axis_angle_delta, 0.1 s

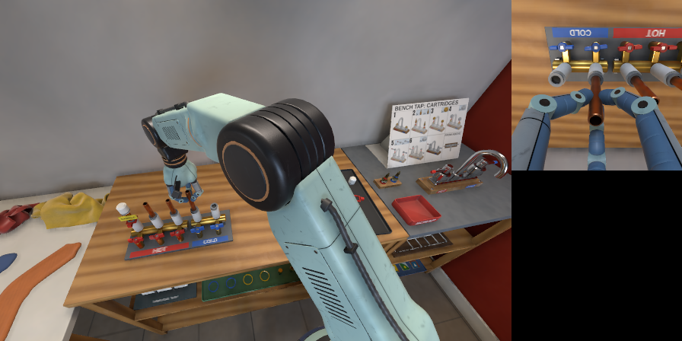R 474 335 1048, -4 0 -100, 49 87 -1, 7, tips 0 -13 145, 9 6 146, -9 5 145. Base. Head -11 45. Camera 50 195 1561, 69 -13 -71, -18 -98 0

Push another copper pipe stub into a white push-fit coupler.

position: 0.0 0.0 -0.6; gripper: 3.5; thumb: 0.1 2.9 -2.0; index: -3.3 -2.3 -3.4; middle: 3.0 -1.8 -2.7
base: 0.0 0.0 0.0
